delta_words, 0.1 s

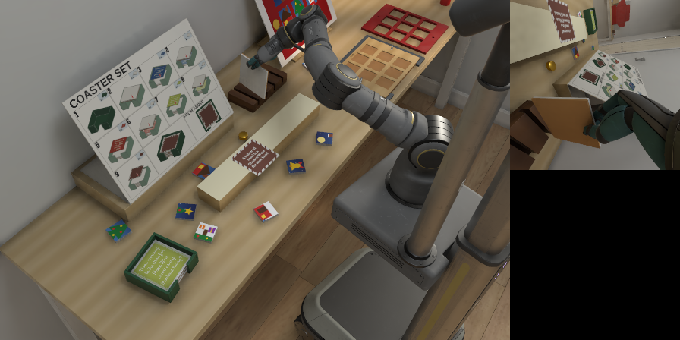R -3 930 1195, -49 78 39, -71 -9 -70, 1, tips 13 30 104, 18 43 106, 5 45 104. Base. Camera 1094, 0 76 65, 100 0 0

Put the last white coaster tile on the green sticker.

R right 22 up 6 near 17 tipnear 2 cw 8 tipleft 4 close 1t504530485i498478489m499492496 B500500500
